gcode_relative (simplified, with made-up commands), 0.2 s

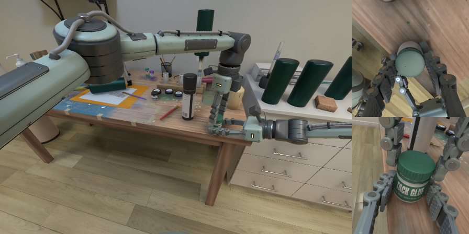R 569 -182 712, 54 77 -34, 82 -58 -1, 49. L 570 -181 762, 1 1 -100, 70 -71 0, 47. Camera 155 -4 1068, 80 -4 -60, -5 -100 0

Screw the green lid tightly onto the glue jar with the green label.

T1 G91 G1 X0.0 Y0.0 Z0.0 A0.0 B0.0 C0.0 S37.4
T2 G91 G1 X0.0 Y0.0 Z0.0 A-0.1 B0.0 C-17.7 S42.0
